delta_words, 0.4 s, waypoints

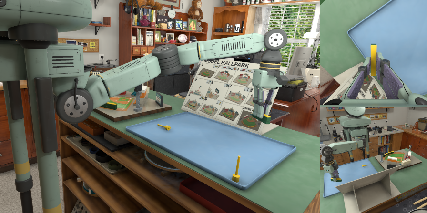R 371 230 805, 0 100 0, -98 0 -21, 13. Base. Camera 349, 1 27 96, 100 -5 0

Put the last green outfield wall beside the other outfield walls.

R left 69 up 83 away 39 ccw 1 close 6
